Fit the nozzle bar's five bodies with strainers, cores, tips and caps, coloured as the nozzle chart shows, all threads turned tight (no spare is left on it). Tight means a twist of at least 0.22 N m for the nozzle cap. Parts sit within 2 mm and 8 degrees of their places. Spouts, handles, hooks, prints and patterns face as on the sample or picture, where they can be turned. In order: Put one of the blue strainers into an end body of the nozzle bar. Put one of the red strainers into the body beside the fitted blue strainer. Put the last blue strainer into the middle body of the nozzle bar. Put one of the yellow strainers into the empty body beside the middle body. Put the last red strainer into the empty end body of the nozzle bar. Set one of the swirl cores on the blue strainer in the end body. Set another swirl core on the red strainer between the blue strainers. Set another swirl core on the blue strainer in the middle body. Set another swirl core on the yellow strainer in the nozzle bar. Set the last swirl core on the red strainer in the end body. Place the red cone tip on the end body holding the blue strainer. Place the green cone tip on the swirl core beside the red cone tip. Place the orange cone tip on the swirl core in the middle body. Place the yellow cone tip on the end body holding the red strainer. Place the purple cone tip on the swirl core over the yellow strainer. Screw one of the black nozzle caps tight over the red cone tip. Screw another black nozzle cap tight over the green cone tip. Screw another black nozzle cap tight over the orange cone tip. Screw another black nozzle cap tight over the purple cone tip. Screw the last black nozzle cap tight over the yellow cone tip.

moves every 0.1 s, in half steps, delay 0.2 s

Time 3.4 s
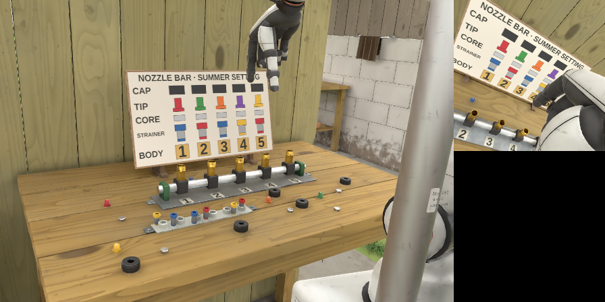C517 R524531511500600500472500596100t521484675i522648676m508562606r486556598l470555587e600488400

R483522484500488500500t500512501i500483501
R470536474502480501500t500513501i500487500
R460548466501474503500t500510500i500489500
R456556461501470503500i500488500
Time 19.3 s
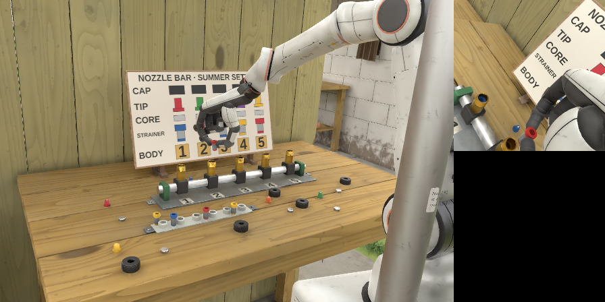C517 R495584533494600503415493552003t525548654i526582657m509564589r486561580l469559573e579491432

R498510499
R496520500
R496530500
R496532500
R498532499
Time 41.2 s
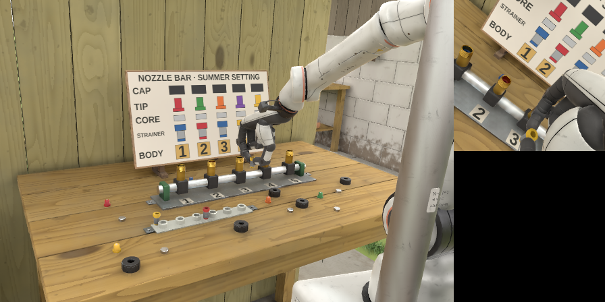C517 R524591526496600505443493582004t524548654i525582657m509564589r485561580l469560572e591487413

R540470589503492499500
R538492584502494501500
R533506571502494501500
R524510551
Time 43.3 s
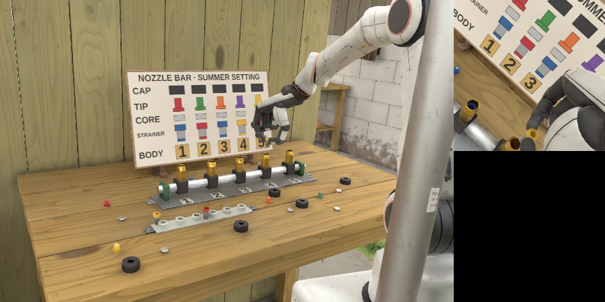C517 R537588558496600505435493576004t524548654i525582657m509564589r485561580l469560572e586492437

R502528496
R501518498
R501514498t501504499i501496498
R501508498499500502500t500501499i500498499
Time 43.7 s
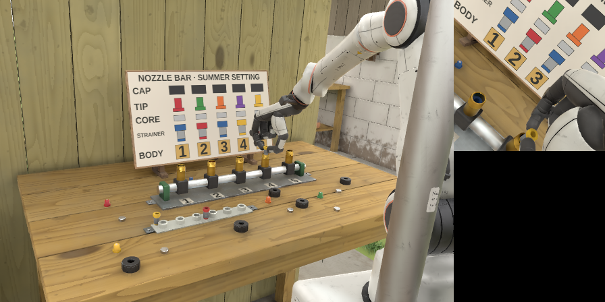C517 R536594557496600505435494576004t524548654i525582657m509564589r485561580l469560572e586492438

Rt500499500i500501500
Rt500499500
Rt500498500i500502500
Rt500498500i500502500
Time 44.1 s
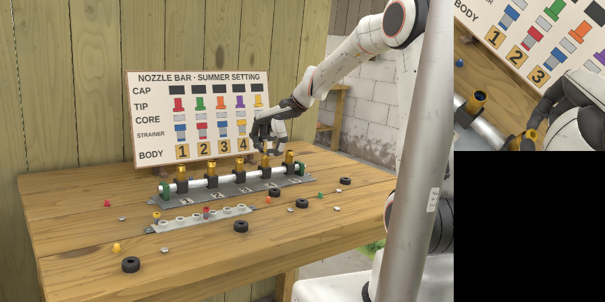C517 R536595557495600505435493576006t524547655i525584657m509564589r485561580l469560572e585493440

Rt500496500i499504500
Rt500498500i499504500m500499503r500499502l500499502
Rt500499500m500499508r501496505l501497504
Rt500501500m500500510r500497509l501497508
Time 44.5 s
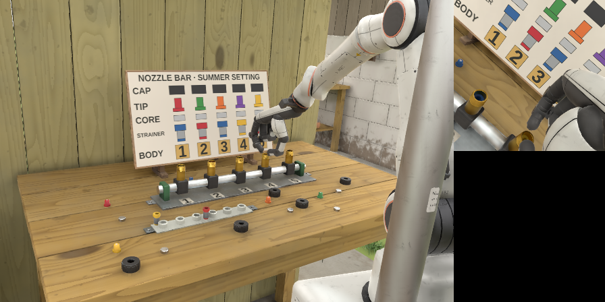C517 R536595557495600505435493576011t524544655i525587657m509564589r485561580l469559573e585493439

Rm500500509r500499506l501499504
R501496498t500499500i500502499m500499508r500500504l500500502
R499480493m499500503r500500503l500500502
R493464482m499500503
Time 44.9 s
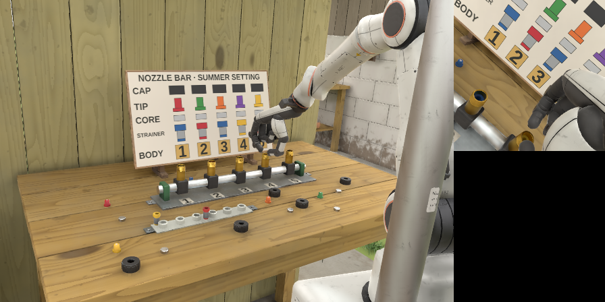C517 R536595557495600505435493576010t524544655i525589657m509562601r486558588l469557579e585493439

R476468455m500500503r500500503
R461484429m500500502r500500503l501500502
R452496414500502500500m500500502r500500503l501500502
R449500411m500500501r500499502l501500502
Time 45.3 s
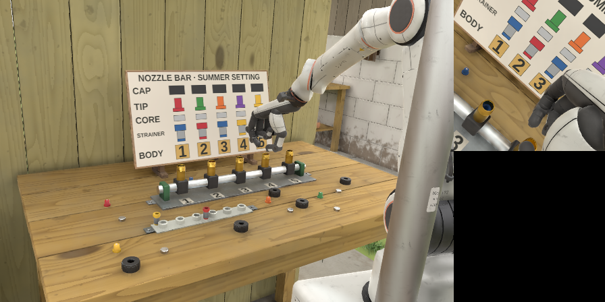C517 R532590551495600505435493576012t524543655i525591656m509562604r486558591l469556581e586491434

R446504407l500499502
R448508408498502499500
R450514409l501499501
R450516409l501500501
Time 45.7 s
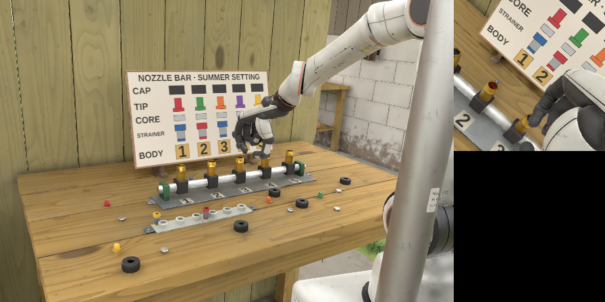C517 R521590531495600506436493577012t524543655i525591656m509562605r486557594l469556584e588488420

R450518409
R449518411497502501500
R450518413
R449516415499502502500
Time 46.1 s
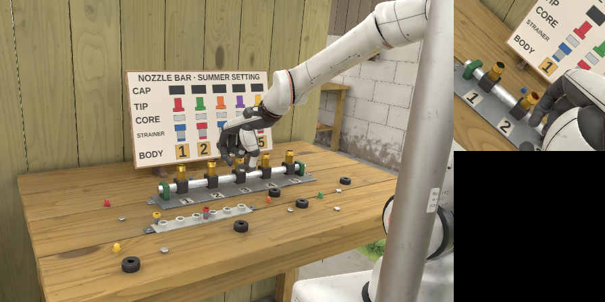C517 R509594512496600506437493577012t524543655i525591656m509562605r486557594l470555585e591487411

R452518419
R455522422
R464520437497502501500
R474514454
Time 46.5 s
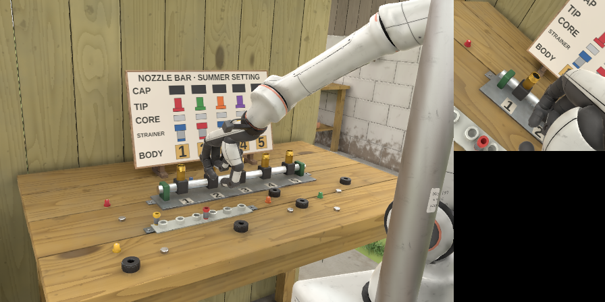C517 R497599491496600506438493578012t524543655i525591656m509562605r486557594l470556585e595488407

R489508476
R497504492
hold
hold
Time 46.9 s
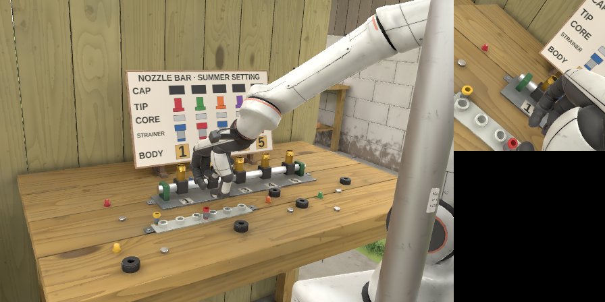C517 R493601485495600506438493579012t524543655i525591656m509562605r486557594l470556585e595488408

hold
hold
R504500502
hold
